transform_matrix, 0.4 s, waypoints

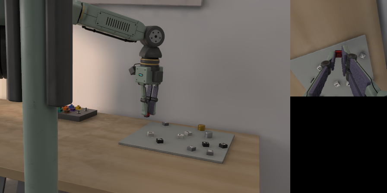R 780 -68 791, 0 0 -100, 92 -39 0, 14. Base. Camera -241 -390 1027, 94 30 -18, 32 -95 6
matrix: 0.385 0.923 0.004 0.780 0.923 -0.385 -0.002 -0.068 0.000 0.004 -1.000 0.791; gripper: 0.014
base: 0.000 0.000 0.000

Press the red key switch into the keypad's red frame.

matrix: 0.248 0.969 -0.004 0.809 0.969 -0.248 -0.002 0.080 -0.003 -0.004 -1.000 0.795; gripper: 0.000
